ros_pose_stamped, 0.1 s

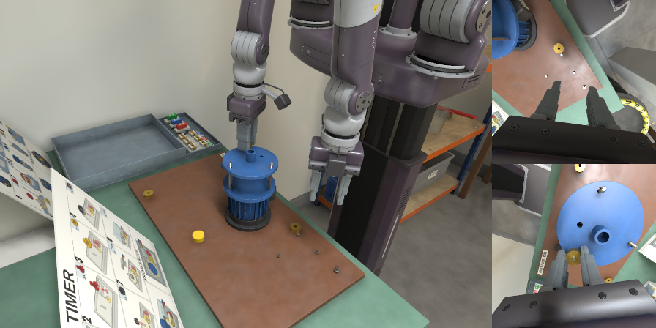R 365 -43 201, -1 0 -100, 86 52 -1, 24. L 316 181 175, 1 0 -100, -72 70 -1, 44. Base. Camera 784 547 639, -48 -67 -57, -83 56 3
right_pose: {position: {x: 0.3650, y: -0.0425, z: 0.2009}, orientation: {x: -0.492, y: -0.870, z: 0.003, w: 0.001}}
right_gripper: {position: 0.0240}
left_pose: {position: {x: 0.3160, y: 0.1807, z: 0.1753}, orientation: {x: -0.389, y: 0.921, z: -0.002, w: 0.003}}
left_gripper: {position: 0.0441}
base: {forward: 0.0000, left: 0.0000, turn_left: 0.000}

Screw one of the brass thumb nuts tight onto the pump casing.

right_pose: {position: {x: 0.3654, y: -0.0428, z: 0.2056}, orientation: {x: -0.494, y: -0.869, z: 0.003, w: 0.002}}
right_gripper: {position: 0.0390}
left_pose: {position: {x: 0.3163, y: 0.1801, z: 0.1758}, orientation: {x: -0.389, y: 0.921, z: -0.002, w: 0.003}}
base: {forward: 0.0001, left: 0.0001, turn_left: 0.000}
